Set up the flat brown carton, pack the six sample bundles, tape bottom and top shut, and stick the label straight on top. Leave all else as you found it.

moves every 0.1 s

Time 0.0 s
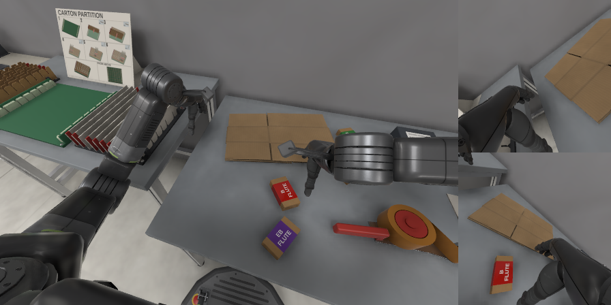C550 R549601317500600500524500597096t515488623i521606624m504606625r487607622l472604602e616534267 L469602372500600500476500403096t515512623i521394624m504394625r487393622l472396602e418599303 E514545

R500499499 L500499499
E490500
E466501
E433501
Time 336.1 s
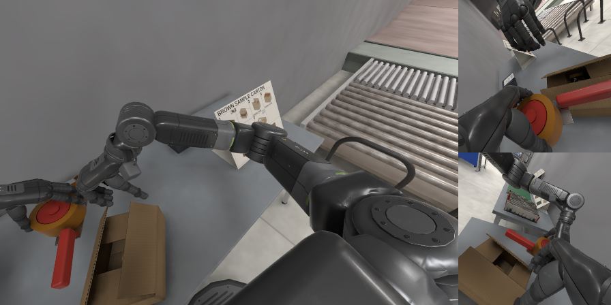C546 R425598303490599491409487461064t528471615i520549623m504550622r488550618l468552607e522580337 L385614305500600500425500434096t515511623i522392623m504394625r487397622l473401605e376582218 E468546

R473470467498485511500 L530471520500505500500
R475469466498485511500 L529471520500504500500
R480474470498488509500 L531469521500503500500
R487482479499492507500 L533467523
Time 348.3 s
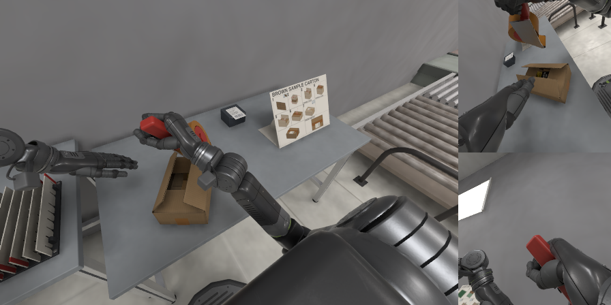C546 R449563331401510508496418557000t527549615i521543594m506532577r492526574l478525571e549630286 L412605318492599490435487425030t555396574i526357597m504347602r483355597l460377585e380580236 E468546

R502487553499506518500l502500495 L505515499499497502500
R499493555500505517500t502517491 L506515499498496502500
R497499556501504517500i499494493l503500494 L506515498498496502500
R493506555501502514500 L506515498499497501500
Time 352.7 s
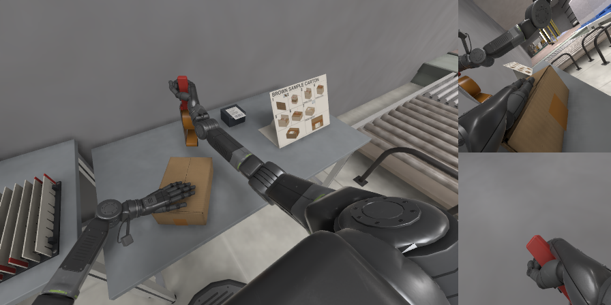C546 R443578414407478529536455582000t527551614i521544592m506532577r492526573l478524571e528606323 L448662332539589524425546452030t555396574i527356596m505346601r483354597l460377584e410615236 E468546

R498498498 Li500502502r500502502
Ll500500501
Li500502502
R499498499 Lt502502501i499502503m499503503r500502503
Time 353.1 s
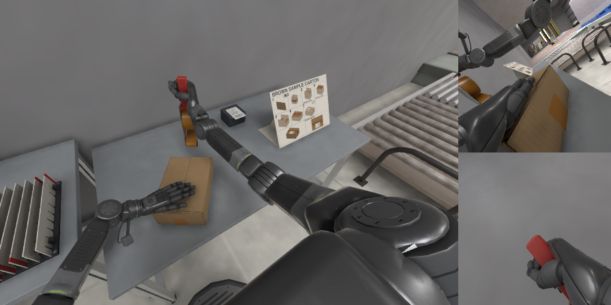C546 R443578414407478529536455582000t527551614i521544592m506532577r492526573l478524571e528606323 L448662332539589524425546452030t555396574i527356596m504346601r482354596l460377585e410615236 E468546

Lr500503503
R500504499498501499500
R501521501495502499500 Lt501501501r500502502l500500499
R501538502493502499500 Lr500502503
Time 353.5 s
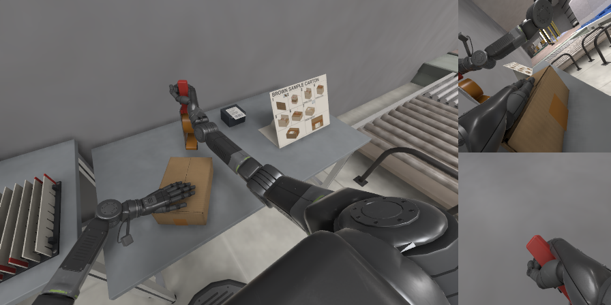C546 R443584415407479531537459583000t527551614i521544592m506532577r492526573l478524571e527607322 L448662332539589524425546453030t555396575i527356596m504346601r482355597l460377585e410615236 E468546

R502543502491502500500 Lt502501501l501500500
R502536500491502500500 Lt501501501r500503503
R501522498491501499500 Lm499503503r500502502l500500501
R500510497492500499500 L499506497499500503500t502501501i500502502
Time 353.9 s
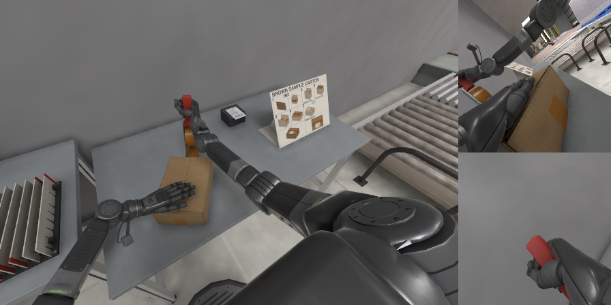C546 R443598415408483535539470587000t527551614i521544592m506532577r492526573l478524571e526610318 L449662332539589524425546453030t555396575i527356596m504346601r482355597l460377585e410616236 E468546

R499505495493500500500 Lt501500501r500503503
R500505496493500499500 Lt502501500m500503504
R500502498 Lr500503503
Rt503515492
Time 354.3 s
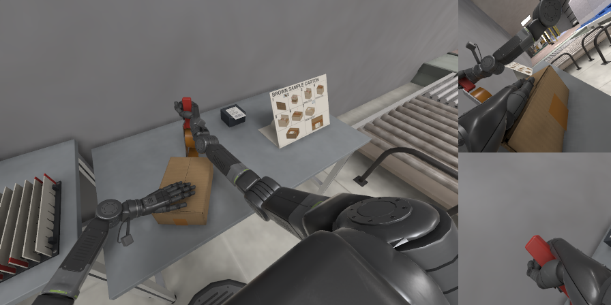C546 R443600414408485536538475589000t527551614i521544592m506532576r491526574l478525571e525613315 L448662332539589524425546453030t555396574i527356596m504346601r482355597l460377585e410615236 E468546

Lt501501501
Li499503503
R499499499495501499500
R498501500488501499500 Lr500503504
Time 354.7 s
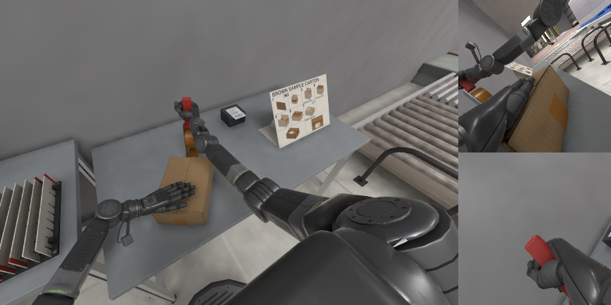C546 R443600414408487537539478589000t527551614i521544592m506532576r491527574l478525571e525613314 L448662332539589524425546453030t555396574i527356596m504346602r482355597l460377585e410615236 E468546

R497503501483501499500
R498504501485501499500
R499504499491501499500 Li499503503
Lr500503503
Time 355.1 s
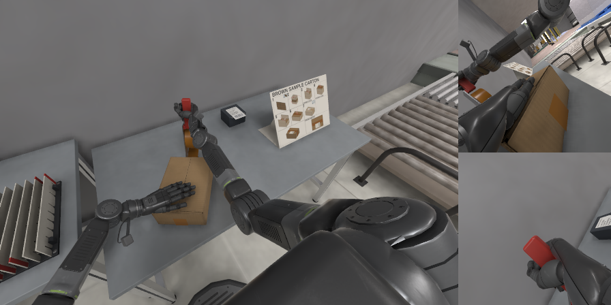C546 R443602414408493539539491591000t527551614i521544591m506532576r491527573l479525571e515615306 L449662332539589524425546453030t555396574i527357596m504346602r482355597l460377585e410615236 E468546

R500499500497500499500 Li499503504
hold
hold
R499498500497501499500
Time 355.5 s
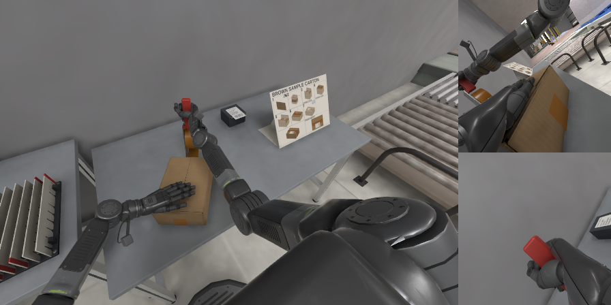C546 R443602414408493538539491592000t527551614i521544591m506532576r491527573l479525571e515615306 L449662332539589524425546453030t555396574i527356597m504346602r482355597l460377585e410615236 E468546

R500496501492502499500
R500497502486504499500 Lt500500501m499504503
R500501501485504499500e451481480 Li500503503
R499504499490502498500 Lt501501500
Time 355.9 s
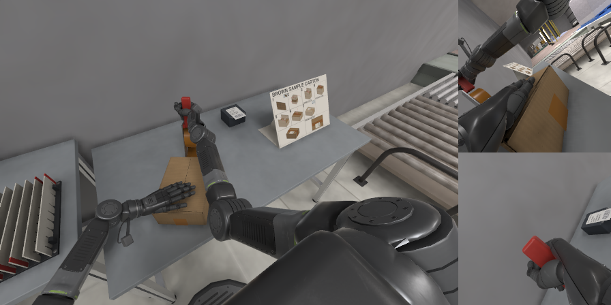C546 R443602416409499542542503590000t526551614i521544591m506532576r491527574l479526572e501611300 L449662332539589524425546453029t555396575i526356597m504347601r482355597l460377585e410615236 E468546

R501501500
Lt501501500m500502503
Rt504515492 Lt500500501m500502503
R499499497496498499500 Lt501500501
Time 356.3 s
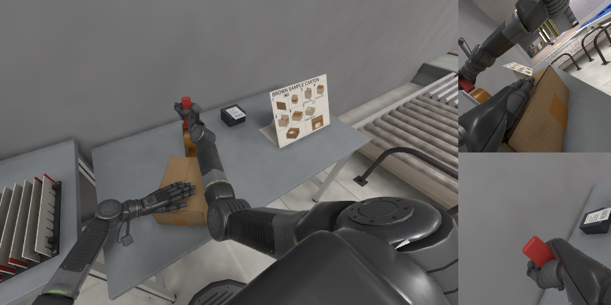C546 R443602415409500542542504590000t527551614i521544591m506533576r491527574l480526572e500611299 L449662332539589524425546453030t555396574i527356597m504346601r482355597l460377585e410615236 E468546

R496500496493495497500 Lm500504505
R496502496493495497500e497496502 Lt501501500i500503504
R497500497495497498500t504515492e498497501 Lt501501500
L499506497t501501500
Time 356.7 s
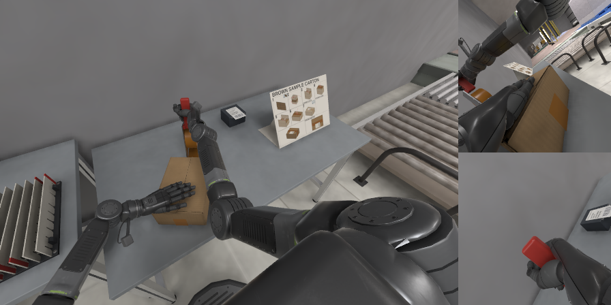C546 R442604414407504537537506593000t527551614i521543591m506533576r491527574l480527573e502611300 L449662332539589525425546453030t555396574i527356597m505346602r482355597l460377585e410616236 E468546

Lt500501501i500502503
Lt500500501i500502502
R500493499
R500483499e489493499 Lt499500500i500503503
R500473496498501499500e491495498 Lt500501500i500503503
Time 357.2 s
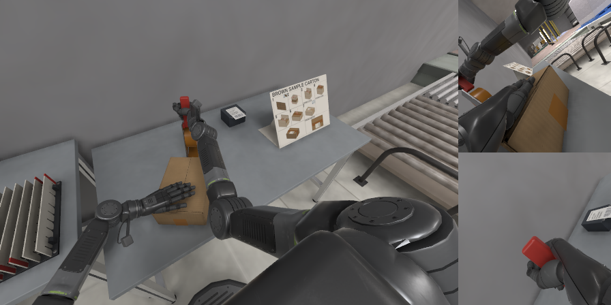C546 R441602414407504537537506593000t527551614i521543591m506533576r491527574l480527573e501611300 L449662331539589524425546453030t556396574i527356597m504346602r482355597l460377585e410616236 E468546

R501470491501501499500e497501496 Li500504503
R502470483506500500500e505508492 Lt499500501
R502471474511500500500e513515489 Lt501501501
R501474467514500500500 Lt500500501i499502503
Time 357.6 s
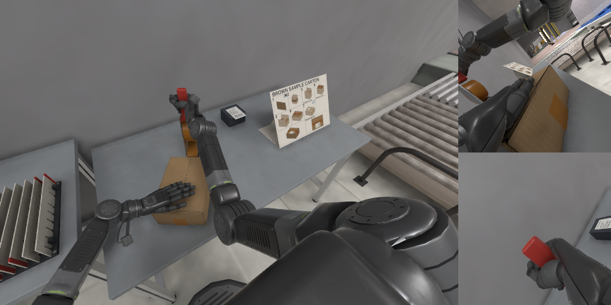C546 R442589408407499537537495593000t527551614i521543591m506533576r491527573l480527572e505615298 L449661331539589524425546453029t554396574i527357596m504346602r482355597l460377585e410616236 E468546

R501480463515501500500 L499506497t497499501i500502502
R501487462515501501500 Li500502503
R501491460516501501500 Lt498500500i500504505
R501495459517501500500 Lt499500500
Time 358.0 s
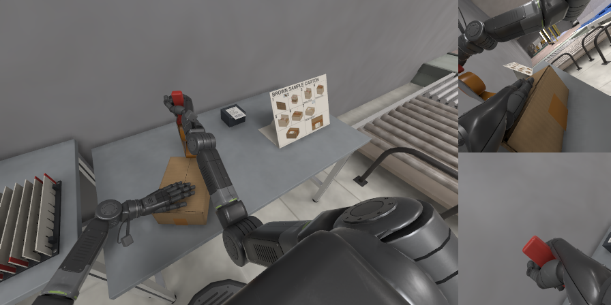C546 R442582392408490537539473588000t527551614i521544591m506533576r492526573l480526572e511622289 L448661332539589525425546453029t552395575i526357597m504346602r482355597l460377585e410616236 E468546

R501498459518500500500 Lt500501500i500504504
R501503458518501500500t503515492 Lm500505504
R500508457518502500500e527512484 Li500503504
R498514456518503500500e530511489 Lt501500500i500503504
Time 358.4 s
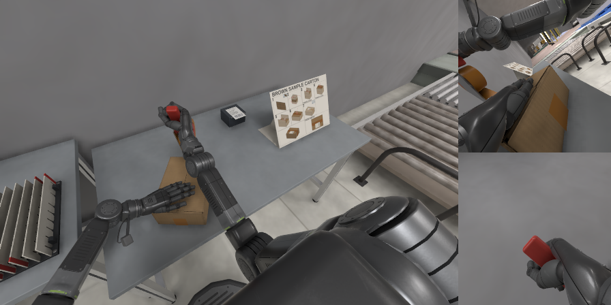C546 R443582374409480535541452578000t527551614i521544591m506533576r492526573l480526572e520628281 L448662332539589524425546453028t551395574i527357597m504347602r482355598l460377585e410615236 E468546

R498519456518503500500e532509495 Lm500504504
R498520460515502500500e527507496 Lm500503504
R498518467510501500500e520505494 Lt499500500
R498515472506500500500e513504492 Li501502502m501503504r501503503
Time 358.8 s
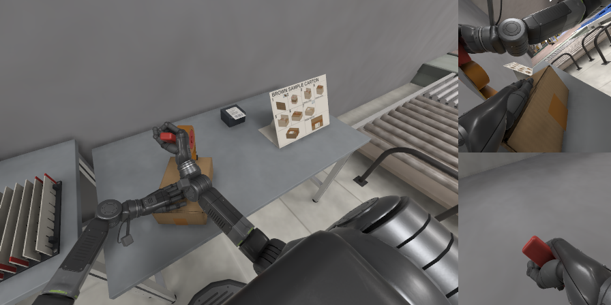C546 R442588357410472534544435562000t527551614i521544591m506533576r492527573l480527572e531631278 L448662332539589524425546453028t551395574i526356597m504347602r482355597l460377585e410616237 E468546

R498514473505499500500e510503490 Lm501505506
R499514473505499500500
R499514473504499500500 Lt501500500i501503503m501504505
R498514473503499499500
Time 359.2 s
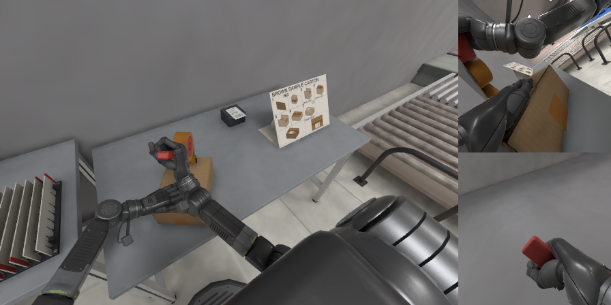C546 R442592345410468530543428554000t527551614i521543591m506533576r492527573l480527573e535632275 L448662332539589525425546453028t550395574i527356597m504347602r482356598l460377585e410616237 E468546

R498514474503500499500
R499512480502500500500
R499508491 Lm501504504
hold
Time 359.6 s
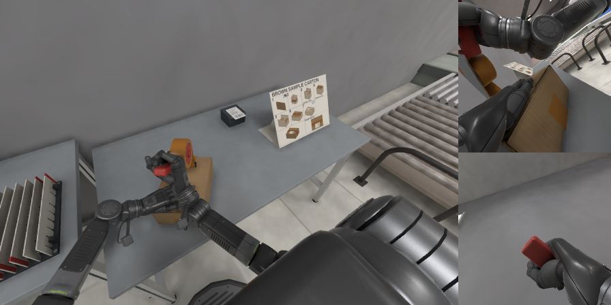C546 R441594336410466527543424549000t527551614i521543591m506533576r492527573l480527573e537633272 L448662332539589525425546453028t551395574i527357597m504347602r482356598l460377585e410616237 E468546

hold
hold
L498492498
L493481499
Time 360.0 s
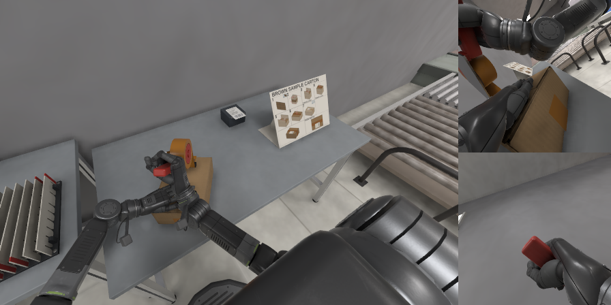C546 R441594336410467527543424549000t527551614i521543591m506533576r492527573l480527573e537633272 L448659331538589524424545452026t551395574i527359599m505349605r483358600l460377585e409615236 E468546

L478480502t502500500i500501501r500500501e483487503
L462488505499501502500t504501500i499498498m499498498r500498498
L454494506498502502500t504501500m499497496r500498498
L455498506498501502500r500499498
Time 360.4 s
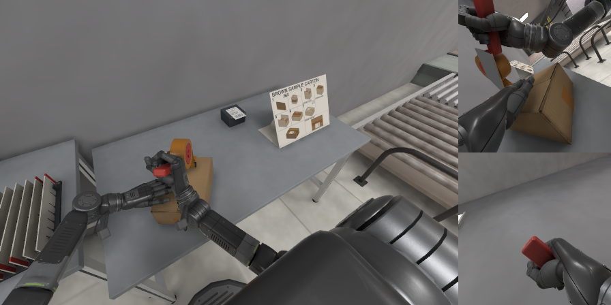C546 R441595336410467527543424549000t527551614i521543591m506533576r492527573l480527573e538633272 L432655333536591522422542453028t555396574i527357598m504348603r483356598l460377585e403610239 E468546

L464504504499501502500i500499499m500498498
L475512503r500499499
L488518502
R500505498497499500500 L497520501
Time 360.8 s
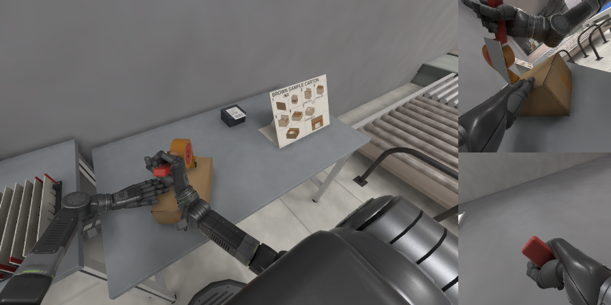C546 R441595336410467528543424549000t527551614i521543591m506533576r492527573l480527573e538633272 L423660334535591521422541453030t556396574i527357597m504346602r483355597l460377585e404606245 E468546

R500510481500499500500 L500513500
R499515461503499500500
R498517451505499500500 L501506499r499503503
R498517450505499501500 Li500503503m499503504
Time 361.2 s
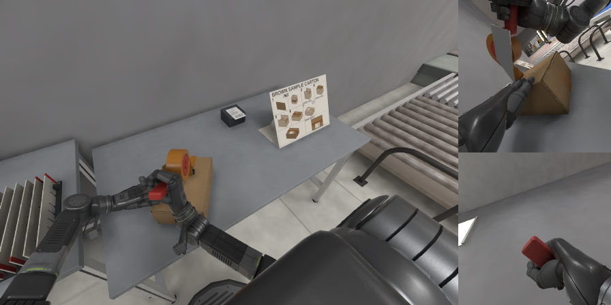C546 R441599320410464523542419541000t527551614i521543591m506533576r492527573l480527573e540633267 L423662335537590522422543454031t555395573i527354594m505344599r483353595l460377585e405606247 E468546

R498518450505499501500 Li500503504m499504504r499504504
R498519451506499500500 Lt500501502i500504505r499503504
R497520451506499499500 Lm499504504
R497521451506499500500e504500491 Lt501502502m499504505
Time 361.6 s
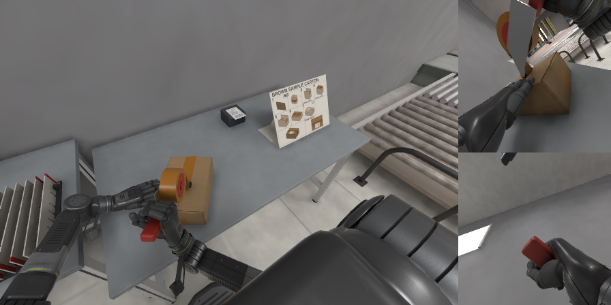C546 R440605301410461518542415531000t527551614i521543591m506533576r492527573l480527573e543633260 L423662335537590522422543454031t555396574i527355595m504345599r482353595l460377585e405606247 E468546

R497522451507499500500e502500494 Lt502502502r500504505
R498523452507499499500e500499491 L500506499t501502501m500504505
R498521453507499499500e498499493 Li500504505m500505506r500504505
R498521454507500499500e497500498 Lt501501501m500506506
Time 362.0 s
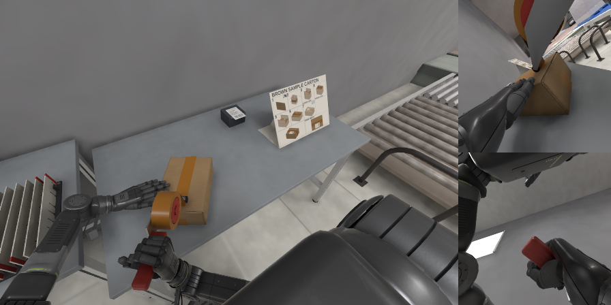C546 R439614277409459511542411516000t527551614i521543591m506533576r492527573l480527573e543633258 L423662335537590523423543454031t555396574i527355596m504345600r482354596l460377585e405606247 E468546

R498519459506500499500 Lt501501501m500506506r500505505
R498516464505499500500e494501498 Li500503503m500506506
R499514467505499500500e493501502 Lm500506507
R499514471505499499500e494501504 Lm500506507
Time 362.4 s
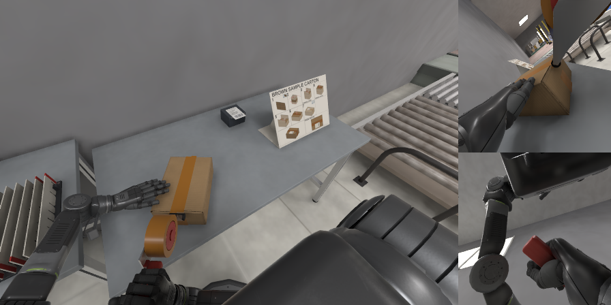C546 R439621261409459506541409505000t527551614i521544591m506533576r492526573l480526571e542633258 L423662335537590523423544454031t555397575i527356596m504346601r482355597l460377585e405606247 E468546

R500511486503500500500e494500507 Lt502501501i500505505
R500507501502500500500e494501511
R499505510
R500505511503499499500l501501496 Lt501500500m500506507
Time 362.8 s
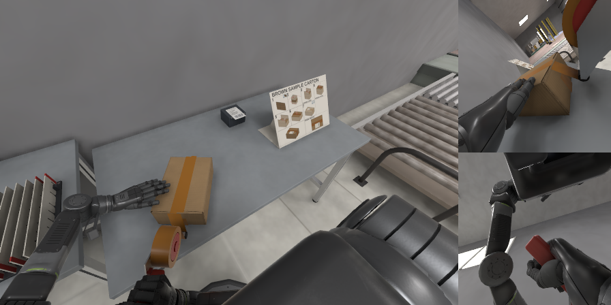C546 R439624260409458506542409504000t527552614i521544591m506533576r492526573l480524570e539633261 L423662335537590523423544454030t556397575i527356596m504346601r482355597l460377585e405606246 E468546

Li500505505
R500500503503500499500 Lt501500500
hold
Li500506506m500506506r500504505
Lt502501500i500505505
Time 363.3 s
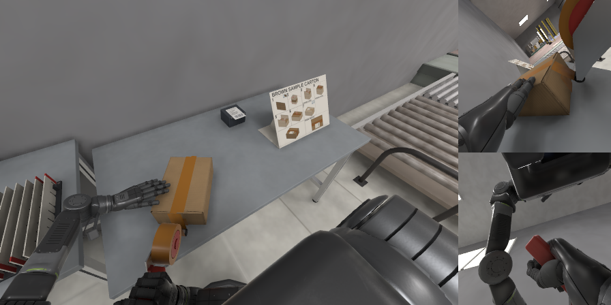C546 R439625261409458504542409503000t527552614i521544591m506533576r492526573l480524570e539633263 L423662335537590523423544454030t556396575i527357596m504346602r482355597l460377585e405606246 E468546

R500499501502500499500
R500497499503500499500 Lt501500500i500505505m500506507
R499495497506499498500 Li500504505r500504504
R498493495508499497500 Lt499500500
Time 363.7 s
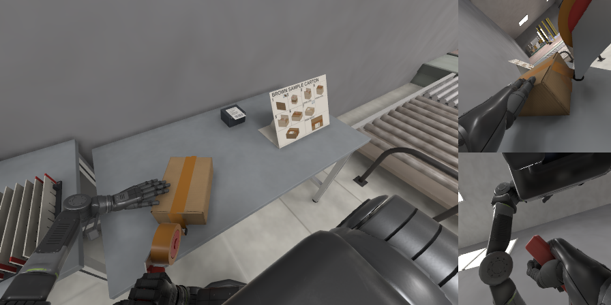C546 R439625260409458504542409501000t527552614i521544591m506533576r492526573l480524570e540633263 L423662335537590523423544454030t557397574i527357596m505346602r482355597l460377585e405606246 E468546

R498493495509499497500 Li500505506m499505506
R499493495508499497500 Lt499500500m499505505
R499494496508498497500
R499494496508498498500 Lm500506506
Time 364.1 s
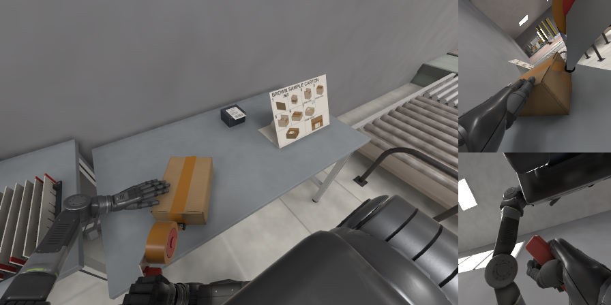C546 R438622257408462497538408492000t527552614i521544591m506533576r492526573l480524570e542633266 L423662335537590523423544454030t556397574i527356597m504346601r482355597l460377585e405606246 E468546

R499494496509499498500 Lm500507506
R500494496508499497500 Li500506506m500507507
R500494497508498497500
R500496498507499497500 Lm500508508
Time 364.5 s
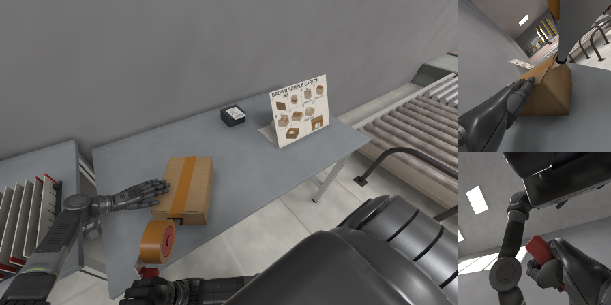C546 R438620255407465492536408484000t527552614i521544591m506533576r492526573l480524570e544633269 L423661335537590523423544454030t556397574i527357597m504347601r482355597l460377585e405606246 E468546

hold
Li500506506
Lm500508508
Li500506507
R499498501
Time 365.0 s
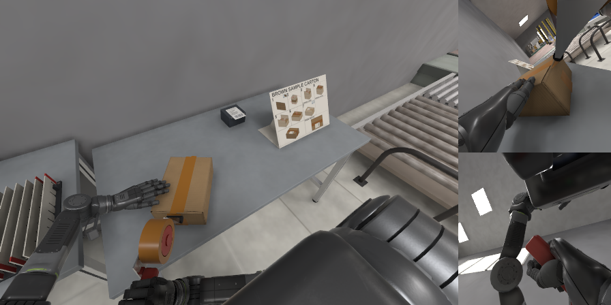C546 R438620255406466491535408481000t527552614i521544591m506533576r492526573l480524570e545633270 L423661335537590523423544454030t556397574i527357597m504347602r482355598l460377585e405606246 E468546

R499499502
R500500505501499501500 Li500505506m500508509
R500502509500499502500
R499503511500500502500 Li501504505m500507508
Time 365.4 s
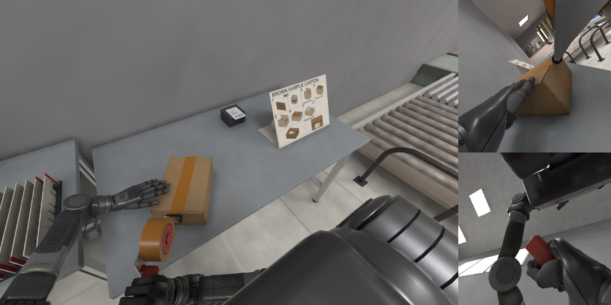C546 R438620257407464490537409483000t527552614i521544591m506533576r492526573l480524570e544633271 L423661335538590523423544454030t556397574i527356597m504347602r482355598l460377585e405606246 E468546

R500504512500500501500 Li501505506
R500505513 Li501505505
R500504512 Li500505506
R500502509 Li500505505
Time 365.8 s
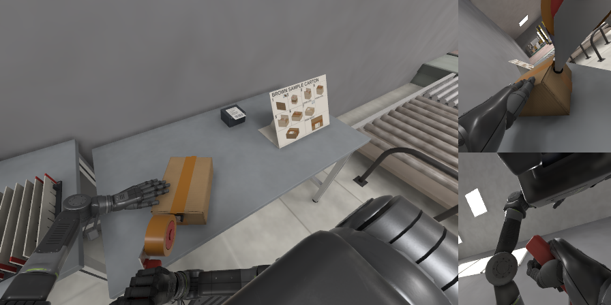C546 R438622261408462491539409485000t527552614i521544591m506533577r492526573l480524570e542633272 L423661335538590523423544454030t556397574i527357597m504347602r482355598l460377585e405606246 E468546

Lm500507507
R500500504 Li501504504
hold
Li501505504
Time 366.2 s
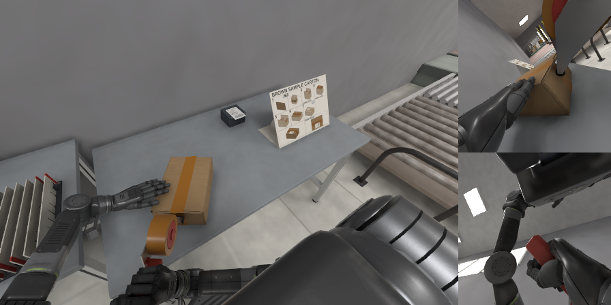C546 R438623262408462492539409486000t527552614i521544591m506533577r492526573l481525571e542633272 L423661335537590523423544454030t556397574i527356597m504347602r482355598l460377585e405606247 E468546

R500499504505500499500
R500498505506500498500
R500498506506499498500 Li500506506
R500498505506499498500 Lr500503503
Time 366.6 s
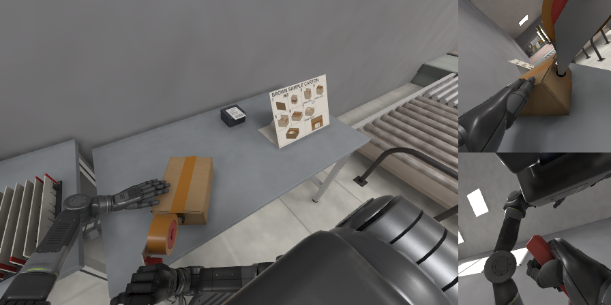C546 R438622263408463490538409483000t528552614i521544591m506533577r492526573l481525571e542633273 L423661335537590523423544454030t556397574i527357597m504347602r482355598l460377585e405606247 E468546

R500498504
hold
hold
R500492503
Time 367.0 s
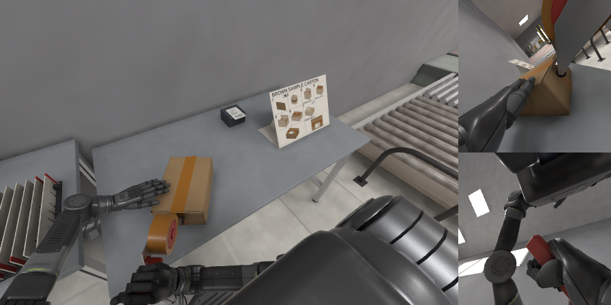C546 R438622263407464490538409483000t528552614i521544591m506533577r492526573l481525571e543633274 L423661335537590523423544454030t556397574i527357597m504347602r482355597l460377585e405606246 E468546

R500485503
R500487503 Li500506507r500503504
R500496503
R500505503
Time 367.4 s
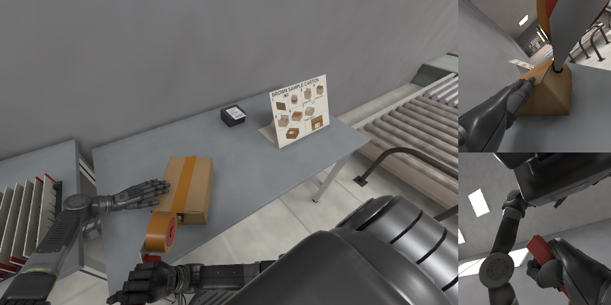C546 R438618263407464490538409483000t528552614i521544591m506533577r492526573l481525571e544633274 L423661335537590523423544454030t556396574i527357597m504347602r482355598l460377585e405606247 E468546

R500512503 Li500505506
R500516503 Lr500502503
R500516503 Lr500502502
R500516503 Li500505505r500503503
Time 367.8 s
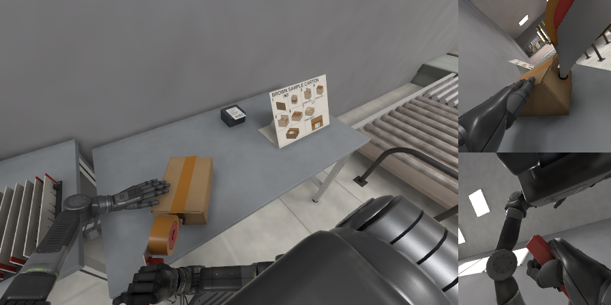C546 R438625263407464490538409483000t528552614i521544591m506533577r492526573l481525571e542633274 L423661335537590523423544454030t556396574i527356597m504347602r482355597l460377585e405606247 E468546

R500515503 Li500504505r500505505
R499509503 Lr500503503
Lm501507508
hold
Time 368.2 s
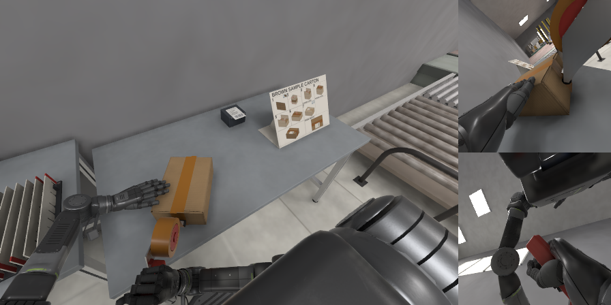C546 R438628263407464490538409483000t528552614i521544591m506533577r492526573l481525571e540633273 L423662335537590523423544454030t556396574i527356597m504346602r482355597l460377585e405606247 E468546

hold
R501486512497499499500 Li500505505
R501473520490499499500 Li501504504
R502468525487499499500
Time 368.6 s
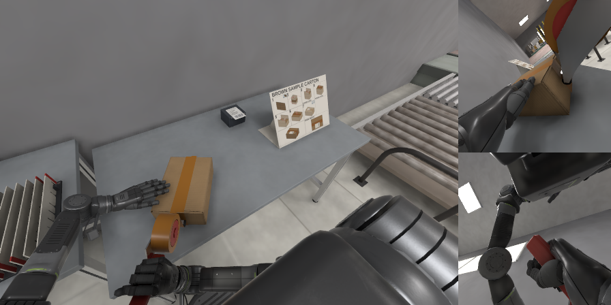C546 R438623266407463494537408491000t528552614i521544591m506533577r492526573l481525571e542633272 L423661335538590523423544454030t556396574i527356597m504346602r482355597l460377585e405606247 E468546

R503469527486498499500 Li501504503m500508507
R502471529486498500500 Li500505504
R501473531486499500500
R501475533486499499500 Lt501500500
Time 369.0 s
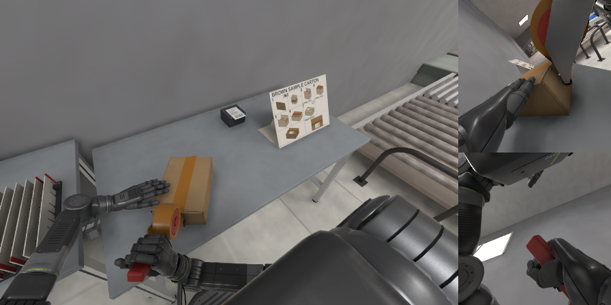C546 R438610280407463502537409519000t528552614i521544591m506533577r492526573l481525571e546633270 L423661335537590523423544454030t556396574i527357596m504347601r482355597l460377585e405606246 E468546

R502476533486499499500 Li500503504
R502479534486499500500 Lt499499500
R501482529489499500500
R499493501501500499500 Li500506506r501503504
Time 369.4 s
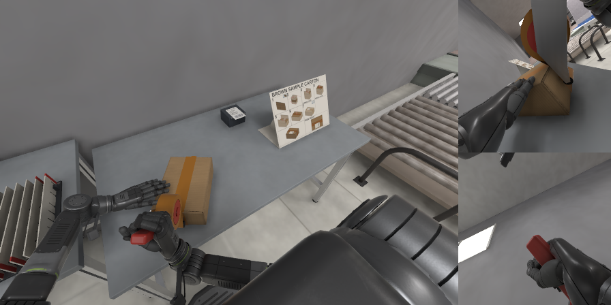C546 R439602292407464509537416539000t528552614i521544591m506533577r492526573l481525571e548633269 L423662335537590523423544454030t556396574i527356596m504347601r482355597l460377585e405606246 E468546

R499502470513500499500 L499505499t501501500i500505506
R498500457519500499500 L499496498
R499492461517500499500 L500486498t500500501i500505506m500507508
R499478471513499499500 L500478499i500504504m500506507r500504503
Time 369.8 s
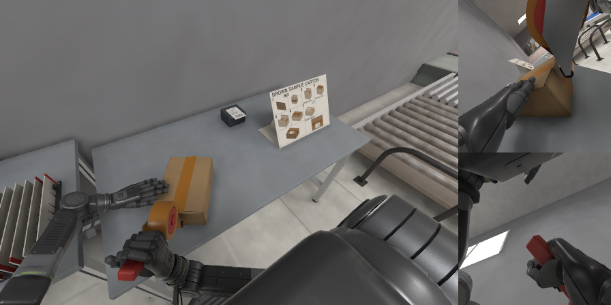C546 R439601275407463502536409521000t528552614i521544591m506533577r492526573l480525571e549633267 L423658334536591521422542453025t556397574i527361602m504353608r483358601l460377585e404606244 E468546

R500470480510499499500 L501475500i500499498m500502503r499499498
R501476489 L501482500i500496495m500495495r499497496
Li500495495m500493493
hold
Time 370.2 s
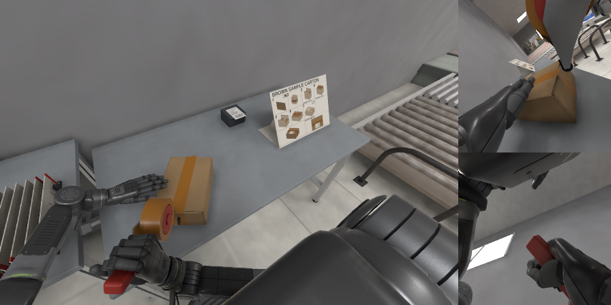C546 R438594271407463500536408516000t528552614i521544591m506533577r492526573l480525571e550633267 L423652334535591521422541453029t556396575i527357597m504348604r482356598l460377585e401605242 E468546

Lm500497497
hold
hold
Lm500500499
R501499500
